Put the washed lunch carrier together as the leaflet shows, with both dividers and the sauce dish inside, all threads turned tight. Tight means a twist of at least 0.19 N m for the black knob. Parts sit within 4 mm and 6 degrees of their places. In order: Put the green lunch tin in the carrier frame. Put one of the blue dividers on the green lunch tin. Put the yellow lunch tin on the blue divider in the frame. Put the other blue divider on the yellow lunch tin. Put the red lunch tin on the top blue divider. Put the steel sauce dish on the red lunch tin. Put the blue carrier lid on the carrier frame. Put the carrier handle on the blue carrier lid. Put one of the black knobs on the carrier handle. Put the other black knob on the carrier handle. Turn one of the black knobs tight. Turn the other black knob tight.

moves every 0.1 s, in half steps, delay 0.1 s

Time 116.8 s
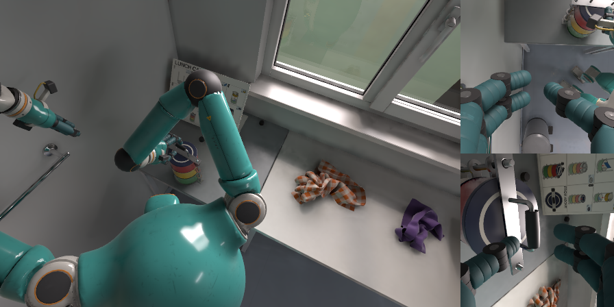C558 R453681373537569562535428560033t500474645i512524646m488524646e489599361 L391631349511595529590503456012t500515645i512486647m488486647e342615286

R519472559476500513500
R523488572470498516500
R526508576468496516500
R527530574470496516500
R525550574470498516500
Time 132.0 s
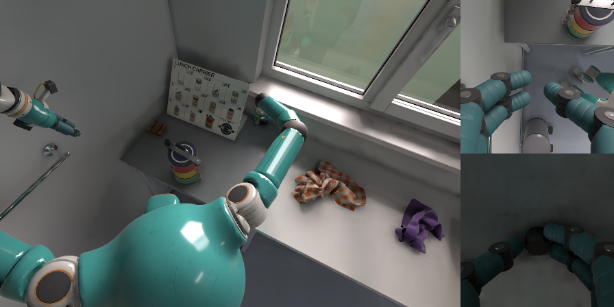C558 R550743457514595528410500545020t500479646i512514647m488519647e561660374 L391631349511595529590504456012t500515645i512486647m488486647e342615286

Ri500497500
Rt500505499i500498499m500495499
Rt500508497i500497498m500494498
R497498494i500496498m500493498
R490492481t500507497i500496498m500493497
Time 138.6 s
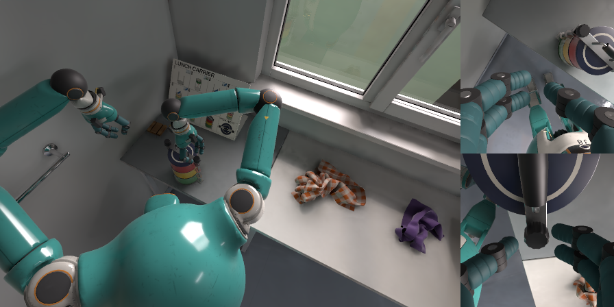C558 R472690369520597491549498587034t500473645i512523647m488524647e534633382 L414656369505599515598492520012t500515645i512486647m488486647e359617311

R523474493496460498500 L555560545486448496500e558508552
R529474492494450497500t500501500 L555560545486450498500e564504549
R527478493494452499500 L550552537490458499500e569470525
R523482493494458497500 L541546529492466501500e578436502
R521482493494462497500e511488491 L533536528494470501500e589430495
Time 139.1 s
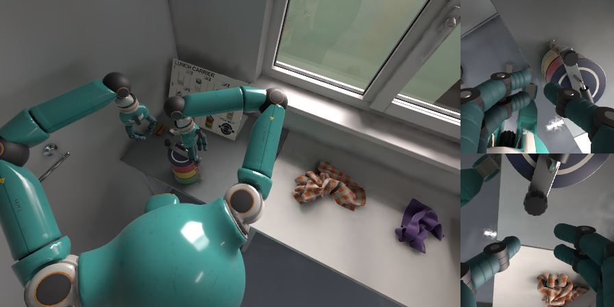C558 R478683367525597496510501599032t500475645i512524647m488524647e538630380 L428671379502600505581495559012t500515645i512486647m488486647e378611321

R523484493492456497500e514476488 L534548533494468501500e602452505
R527476495492446497500e518472484 L541558540494464501500e617474515
R529472496492436497500e521470480 L539556539494468501500e608498520
R529470496492434497500e523476481 L528540530498478502500e577510516
R525470495491436495500e523476481 L516522514500488502500e543508508
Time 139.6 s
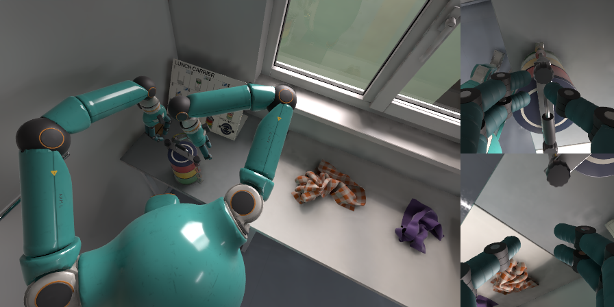C558 R486677366528596504459508591032t500475646i512524647m488524647e543624376 L438684389501600500561500579012t500515645i512486647m488486647e405606325

R523472495491434495500e521476481 Le516506504
R521472497491434495500e520482482
R518472498491434495500e521480481 L498502500
R512474498491434495500e520482482
R506474497490436497500
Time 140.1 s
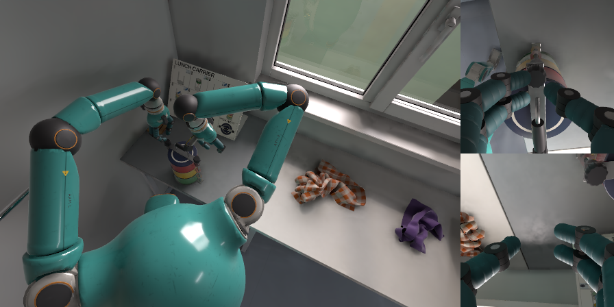C558 R491670365527595512417517554032t500475646i512524647m488524647e548619372 L438686389500600500560500580012t500515645i512486647m488486647e407607325

R502474498490436499500 L500498500
R500478500490434499500
R496478499490434497500
R494478499490434497500
R494478501492434497500
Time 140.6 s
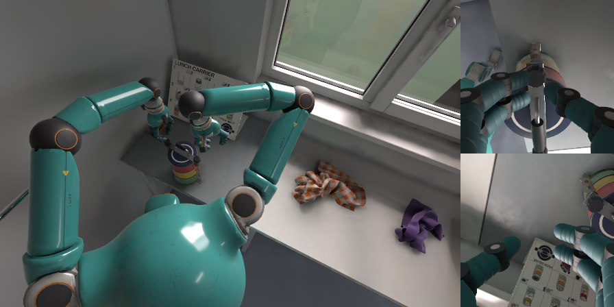C558 R490662365519596519403521487032t500475646i512524647m488524647e552619369 L438685389500600500560500580012t500515645i512486647m488486647e407607325

R494478501495434495500
R490480503495434495500e502496496
R487482504493432495500e507488489
R487484504493434493500e503490492
R487488504495434493500
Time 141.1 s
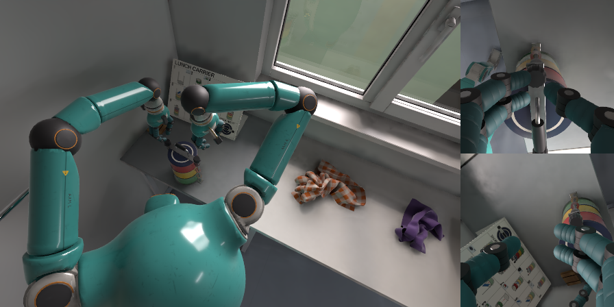C558 R488657366510597522431523432032t500475646i512524647m488524647e553617368 L438685389500600500560500580012t500515645i512486647m488486647e407607325

R485494508495434493500
R485496508495434493500
R483498508495434491500
R481502508495434491500
R479508507495434493500e493510509
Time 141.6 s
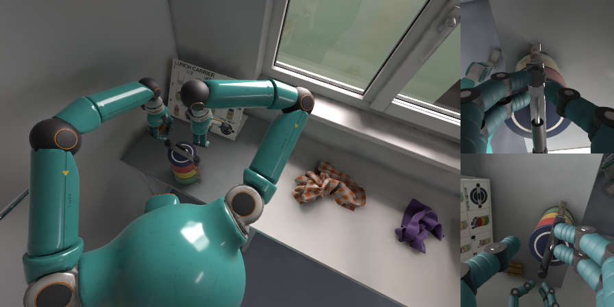C558 R483656368503598522486522403032t500475646i512524647m488524647e551621371 L438685389500600500560500580012t500515645i512486647m488486647e407607325

R477514507493434495500
R479518507493434493500
R479522509495436493500
R479528507495436493500
R481534506493434493500
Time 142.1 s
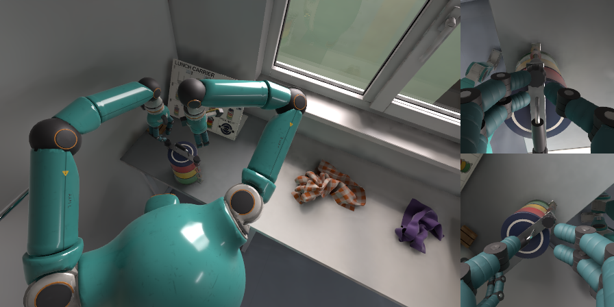C558 R477661369498599516541516410032t500475646i512524647m488524647e549625374 L438685389500600500560500580012t500515645i512486647m488486647e407607325

R483538506493434493500e492526513
R486542502493434493500
R488546500493434493500
R488550498491434493500
R492550497493436495500
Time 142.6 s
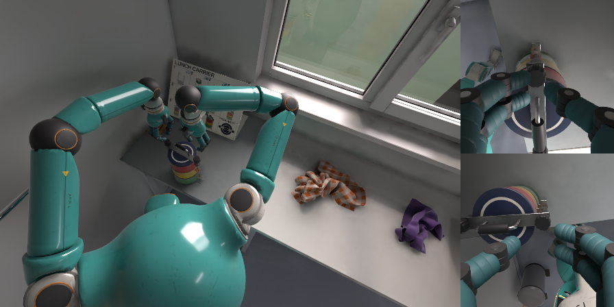C558 R473674370498600506590505457032t500475646i512524647m488524647e545635379 L438686389500600500560500580012t500515645i512486647m488486647e407607325

R495552495492438497500
R497544494492450497500
R499532494494464497500
R499518496498478498500
hold
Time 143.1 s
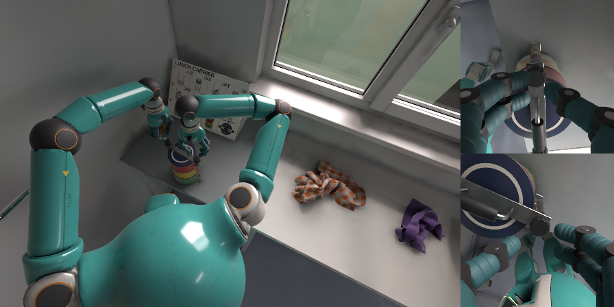C558 R472684368500600500600500497032t500475646i512524647m488524647e544643381 L438685389500600500560500580012t500515645i512486647m488486647e407607325

R500502500
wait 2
Rt500509500i500492500m500491500 Lt500499500i500501500m500501500
Rt500503499i500498499m500497499
Rt500513496i500490497m500490497
Rt500505500i500495500m500495500
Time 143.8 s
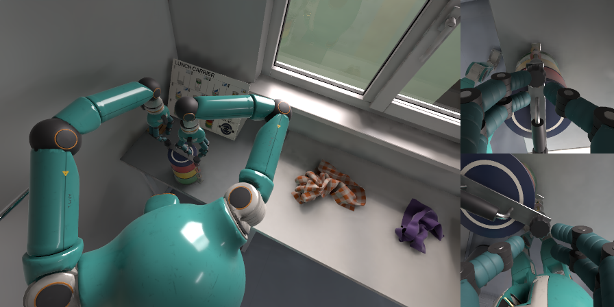C558 R472684368500600501600500497023t500480645i512520646m488519646e544643381 L438685389500600500560500580011t500514645i512487647m488487647e407607325

Rt500503501i500497501m500497501
Rt500500502i500499502m500498502
Rt500501500i500499500m500499500
Rt500513495i500490496m500490496
R500508498t500501500i500497500m500499500 L502508498
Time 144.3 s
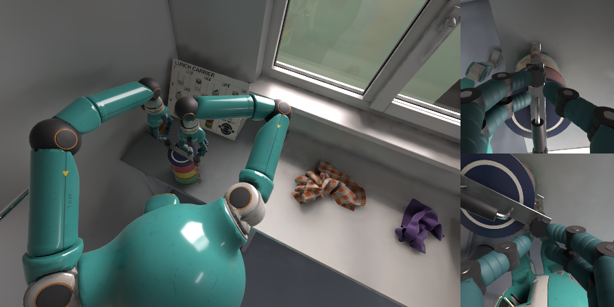C558 R472684368500600501600500497009t500487644i512514646m488513646e544643381 L438685389500600500560500580010t500514645i512487647m488487647e407607325

R502522496498500500500t500504499i500496499m500495499e506504499 L502520496e506500501
R504532497t500494503i500503502m500503502 L502528496e510502501
R502532498i500502501 L502528498e509506505
R500528498m500503501 L502524500e504506502
R500524498 L500524500e499508504
